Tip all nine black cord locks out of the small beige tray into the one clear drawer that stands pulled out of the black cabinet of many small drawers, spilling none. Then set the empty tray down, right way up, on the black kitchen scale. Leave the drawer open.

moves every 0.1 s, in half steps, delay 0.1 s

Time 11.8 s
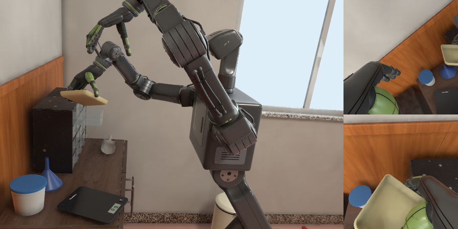C517 R417579534506584446406522525096t515480619i521612621m504609622r488609620l472604602e474580603 L453527489501600499599499513096t515512623i521394624m504394625r487393622l472396602e510512431

R504492504492500500500
R502488510482502498500
R502488514478504496500
R502492516476506494500
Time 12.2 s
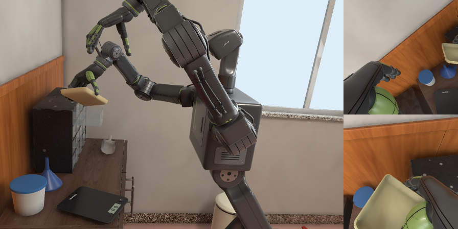C517 R417577535506579439406526524096t515480619i521612621m504609622r488609620l472604602e476581605 L453527489501600499599499513096t515512623i521394624m504394625r487393622l472396602e510512431

R502494518474506494500t496515503m500492502r501489503
R500494518474506494500
R498494518474506492500
R496494518474504492500
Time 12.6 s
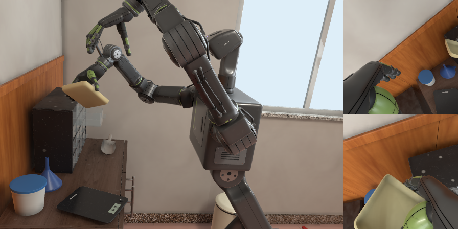C517 R417576539507565424409535522096t515480619i521612621m504609623r488609620l472604602e480585609 L453527489501600499599499513096t515512623i521394624m504394625r487393622l472396602e510512431

R494496520476504492500
R494496522476506492500
R494498522474506492500
R494500522474504490500
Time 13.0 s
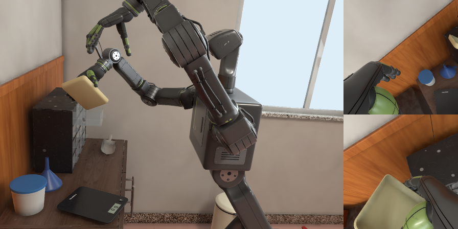C517 R415575544508549413413545518096t515480619i521612621m504608623r488609620l472604602e483589613 L453527489501600499599499513096t515512623i521394624m504394625r487393622l472396602e510512430

R496500520476502492500t497515504i499484505r500488503
R498500518478500496500
R500500516482500498500
R500500514484500498500e516508512
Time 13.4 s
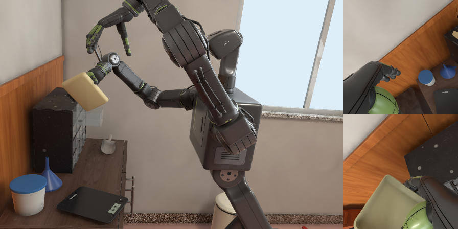C517 R414575548509531406415552510096t515479619i521611621m504608623r487608621l472604602e487594615 L453527489501600499599499513096t515512623i521394624m504394625r487393622l472396602e510512430

R502498512486500500500e514508510
R502500514486500500500
R502500514486500498500
R502500512486500498500
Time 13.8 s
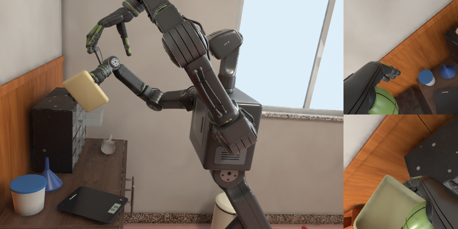C517 R413575551509520403416554503096t515479619i521611621m504608623r487608621l472604602e490596617 L453527489501600499599499513096t515512623i521394624m504394625r487393622l472396602e510512430

R500498512486500498500
R500496512488500498500
R502496510488500500500
R502496512486500500500
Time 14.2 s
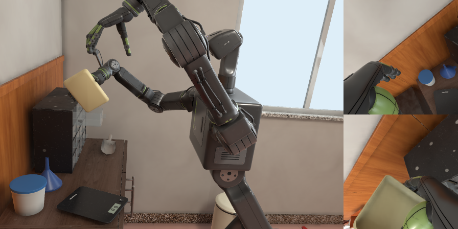C517 R413574554509510401417556498096t515479619i521611621m504608623r487608621l472604602e492599618 L453527489501600499599499513096t515512623i521394624m504394625r487393622l472396602e510512430

R502496512486500498500
R502498512486500498500
R502498514484500498500i500486504r501489503
R500496516482500498500
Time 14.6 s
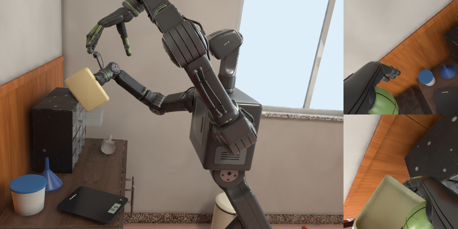C517 R413574558509499400418556491096t515479619i521611621m504608623r487608621l472604602e494602618 L453527489501600499599499513096t515512623i521394624m504394625r487393622l472396602e510512430

R500494518478500498500
R500494522474500498500
R500494524474500498500
R500496524474500498500
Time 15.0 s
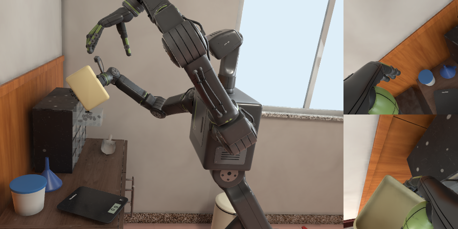C517 R412573563509481402419555482096t515479619i521611621m504608623r487608621l472604602e495606617 L453527489501600499599499513096t515512623i521394624m504394625r487393622l472396602e510512430

R502496520478500498500
R502498514482500498500
R502496506490500498500
hold
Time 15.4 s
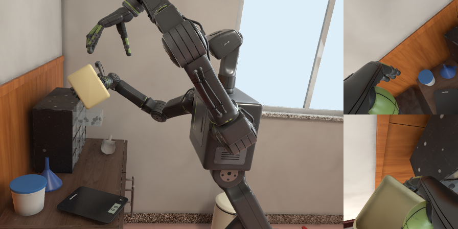C517 R411572567509466406420553473096t515479619i521611621m504607623r487608621l472604602e497610616 L453527489501600499599499513096t515512623i521394624m504394625r487393622l472396602e510512430

hold
hold
R506482488510500504500
R508464476522498506500
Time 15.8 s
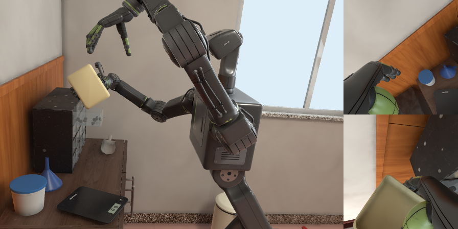C517 R411572567508466406420554473096t515479619i521611621m504607623r487608621l472604602e497610615 L453527489501600499599499513096t515512623i521394624m504394625r487393622l472396602e510512430

R510454462530498506500
R512456450532498506500
R517464438534498508500
R519476426534498508500
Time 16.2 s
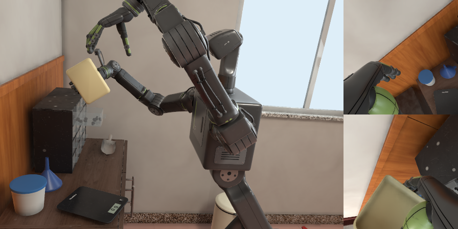C517 R413564558511488401417554484096t515479619i521611621m504607623r487608621l472604602e493602617 L453527489501600499599499513096t515512623i521394624m504394625r487393622l472396602e510512430

R521496416534498506500
R523514412534498506500
R523526414534498508500
R523536418534498508500
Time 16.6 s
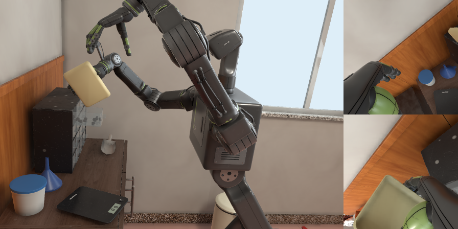C517 R418566540513515402414552497096t515479619i521611621m504607623r487608621l472604602e487596615 L453527489501600499599499513096t515512623i521394624m504394625r487393622l472396602e510512430

R523544420534496506500
R523548426534496506500
R521554430534498508500t496517504i500487504m501493502
R519560436534498508500
